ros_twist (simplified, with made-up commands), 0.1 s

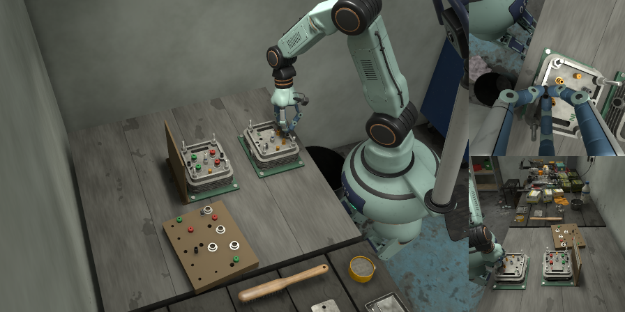R 189 -230 104, 0 35 -94, 99 -14 -5, 7, tips 0 -13 146, 9 5 146, -11 6 146. Base. Camera 791 884 1287, -24 -64 -73, -94 34 1

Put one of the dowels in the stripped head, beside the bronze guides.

twist: {linear: {x: -0.002, y: 0.009, z: -0.029}, angular: {x: 0.00, y: 0.00, z: 0.00}}
gripper: {position: 0.000}
thumb: {thumb_x: 0.000, thumb_y: 0.000, thumb_z: 0.000}
index: {index_x: 0.000, index_y: 0.000, index_z: 0.000}
middle: {middle_x: 0.000, middle_y: 0.000, middle_z: 0.000}
cmd_vel: {linear: {x: 0.000, y: 0.000}, angular: {z: 0.00}}
